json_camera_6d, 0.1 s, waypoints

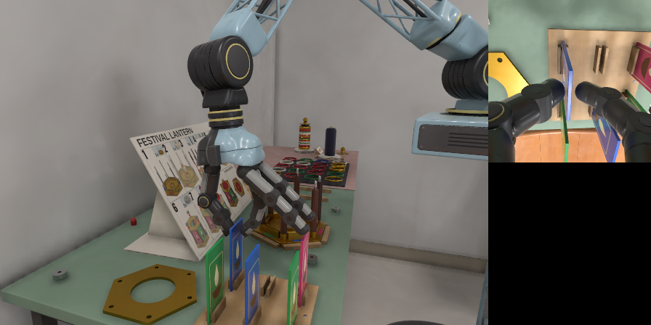R -14 111 572, 9 98 18, 93 -2 -37, 10, tips 0 -17 176, 30 124 157, 0 16 178, -30 125 157. Camera 357, 0 -98 -21
{"arm": {"position": [-0.014, 0.111, 0.572], "rotation": [0.356, -0.203, 0.912, 0.930, -0.019, -0.367], "gripper": 0.010, "thumb": [0.000, -0.017, 0.176], "index": [0.030, 0.124, 0.157], "middle": [0.000, 0.016, 0.178], "ring": [-0.030, 0.125, 0.157]}}

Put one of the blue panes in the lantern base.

{"arm": {"position": [-0.014, 0.110, 0.572], "rotation": [0.348, -0.202, 0.916, 0.933, -0.019, -0.359], "gripper": 0.003, "thumb": [0.000, -0.013, 0.176], "index": [0.030, 0.124, 0.157], "middle": [0.000, 0.012, 0.178], "ring": [-0.030, 0.125, 0.156]}}
